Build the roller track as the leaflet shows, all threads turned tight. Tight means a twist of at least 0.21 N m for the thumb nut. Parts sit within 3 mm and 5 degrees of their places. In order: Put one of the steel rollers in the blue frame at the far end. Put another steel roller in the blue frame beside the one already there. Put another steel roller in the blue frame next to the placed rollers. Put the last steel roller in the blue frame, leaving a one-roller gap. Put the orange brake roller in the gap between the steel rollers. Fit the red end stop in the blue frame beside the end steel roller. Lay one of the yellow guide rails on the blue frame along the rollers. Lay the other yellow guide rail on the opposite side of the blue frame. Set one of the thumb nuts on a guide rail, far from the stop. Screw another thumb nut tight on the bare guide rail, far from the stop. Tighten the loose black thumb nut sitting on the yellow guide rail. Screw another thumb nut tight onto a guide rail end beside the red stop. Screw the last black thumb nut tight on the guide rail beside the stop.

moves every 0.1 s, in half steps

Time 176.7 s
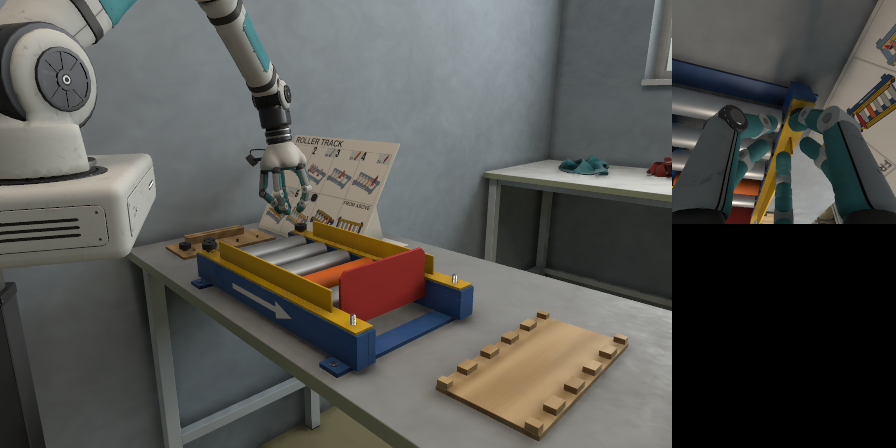C514 R473560528514599495598487512035t500475646i523491645m516520646r484521646l475493646e437436456

R467486467500398504500t500498501i503501501
R467490470501400503500
R467490470500402504500
R467492470498404503500
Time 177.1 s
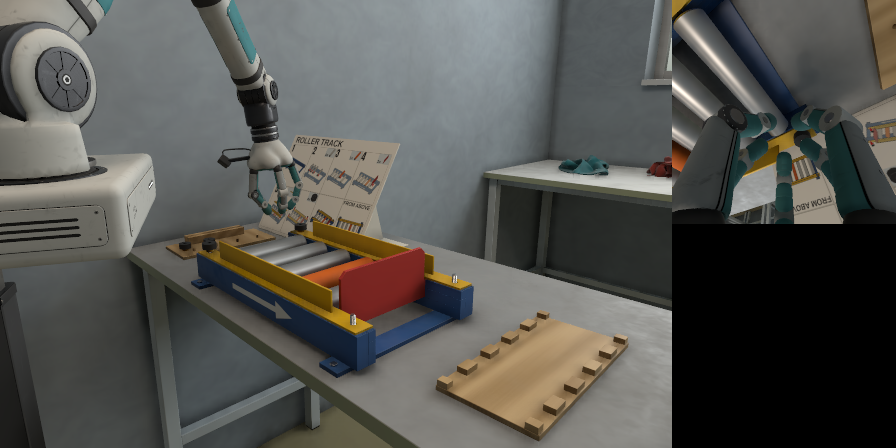C514 R466559522511599505565489576037t500474646i525492646m516521646r484522647l475492646e434428449

R469494471498406503500
R471494472498406503500
R472494470497406501500
R471496472497406501500
